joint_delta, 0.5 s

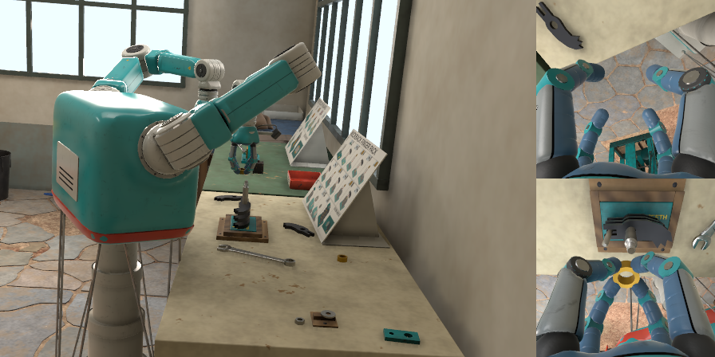R joints 122 28 -94 100 -61 69 72, 359 21 178, 1 2 -100, -97 -26 -2, 18, tips 0 -15 123, 16 0 122, 0 16 123, -15 0 123. L joints 103 77 -78 126 -66 88 -29, 352 243 216, 0 0 -100, -16 -99 0, 58, tips 0 35 123, 36 0 123, 0 -36 123, -36 0 123. Torso joints 426. Base. Camera -467 -1390 549, 53 82 -23, 85 -53 8

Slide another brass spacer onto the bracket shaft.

R485511485509480489494485t500517490i476500486m500475485r525500485 L500499500500500500501500t500501500i500500500m500500500r500500500 B500500500
